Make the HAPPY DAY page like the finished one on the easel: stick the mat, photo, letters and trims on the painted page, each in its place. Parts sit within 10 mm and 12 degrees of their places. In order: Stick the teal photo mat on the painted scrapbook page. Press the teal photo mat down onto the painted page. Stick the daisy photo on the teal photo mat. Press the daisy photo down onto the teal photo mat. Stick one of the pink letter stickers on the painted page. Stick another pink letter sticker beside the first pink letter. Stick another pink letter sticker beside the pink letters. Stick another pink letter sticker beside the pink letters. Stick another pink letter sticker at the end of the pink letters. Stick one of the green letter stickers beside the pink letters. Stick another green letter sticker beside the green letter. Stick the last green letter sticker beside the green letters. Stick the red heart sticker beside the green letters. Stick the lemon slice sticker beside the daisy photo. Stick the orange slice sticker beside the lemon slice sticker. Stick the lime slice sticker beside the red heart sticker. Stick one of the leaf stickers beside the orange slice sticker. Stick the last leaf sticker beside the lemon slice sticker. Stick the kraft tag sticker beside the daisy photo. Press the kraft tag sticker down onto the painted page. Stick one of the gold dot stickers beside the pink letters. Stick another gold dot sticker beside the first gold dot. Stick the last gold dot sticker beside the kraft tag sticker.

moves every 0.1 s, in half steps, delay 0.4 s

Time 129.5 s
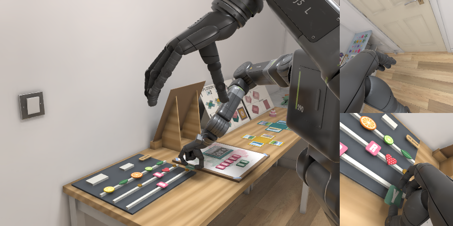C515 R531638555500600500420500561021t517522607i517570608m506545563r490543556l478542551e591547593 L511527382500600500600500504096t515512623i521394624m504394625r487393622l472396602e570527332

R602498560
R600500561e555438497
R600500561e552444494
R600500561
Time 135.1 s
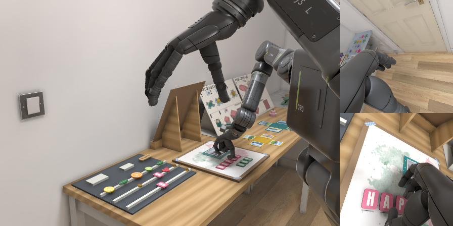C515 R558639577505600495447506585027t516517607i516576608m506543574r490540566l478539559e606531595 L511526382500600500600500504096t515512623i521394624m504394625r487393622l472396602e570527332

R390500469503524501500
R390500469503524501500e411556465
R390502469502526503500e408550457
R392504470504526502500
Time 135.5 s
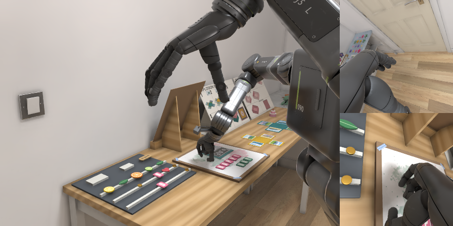C515 R536639571503600497463504593027t516517607i516576608m506543574r490540566l478539559e592545593 L511527382500600500600500504096t515512623i521394624m504394625r487393622l472396602e570527332

R398508471504524502500
R416514474503520501500
R440520483501516502500
R469520491501510502500
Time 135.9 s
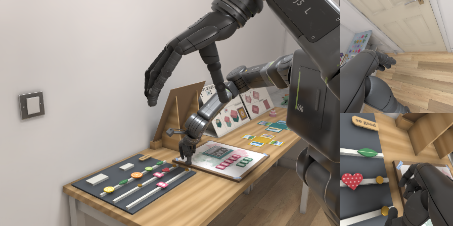C515 R514640565501600498479502598027t516517607i516576608m506543574r490540566l478539559e574556585 L511527382500600500600500504096t515512623i521394624m504394625r487393622l472396602e570527332

R491516496501506502500
R502510499
hold
hold
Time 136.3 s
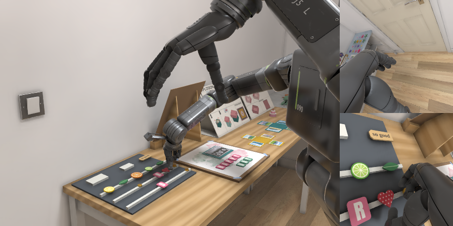C515 R501643561501600499491501600027t516517607i516576608m506543574r490540566l478539559e563563576 L510527382500600500600500504096t515512623i521394624m504394625r487393622l472396602e570527332

hold
hold
hold
R503496501
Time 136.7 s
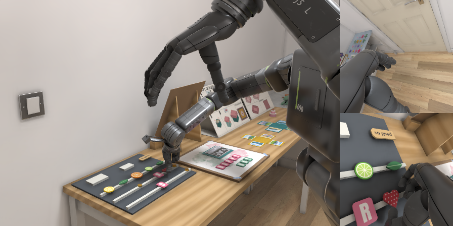C515 R501645561501600499492501600027t516517607i516576608m506543574r490540566l478539559e563564575 L511527382500600500600500504096t515512623i521394624m504394625r487393622l472396602e570527332

R504496502
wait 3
R502506499501498502500t501505500i501495500
R502512499
R502510499500498500500t501505500i501495500
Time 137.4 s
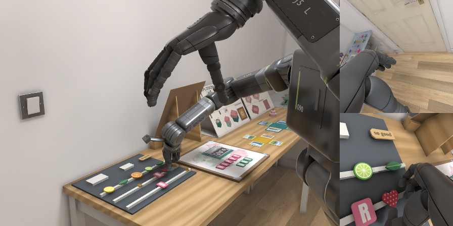C515 R501645561501600499492501600027t516517607i516576608m506543574r490540566l478539559e563564576 L511527382500600500600500504096t515512623i521394624m504394625r487393622l472396602e570527332

R500502500i500495500
Ri500495500
Rt500499500i501495500
Rt500496500i501495500
Rt500500499i500499499
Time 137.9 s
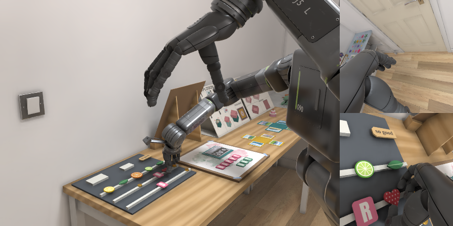C515 R501647561500600500491501600020t517522607i517571608m506543574r490540566l478539559e563564575 L511527382500600500600500504096t515512623i521394624m504394625r487393622l472396602e570527332

Rt500504499i500497498m500500499r500500499l501500499
Ri500497498m500500497r500500497l501500497
Rt500504500
Rt501504499i501495499m500500497r500500497
Rt500505498i501494498m500500497r500500497l500500498
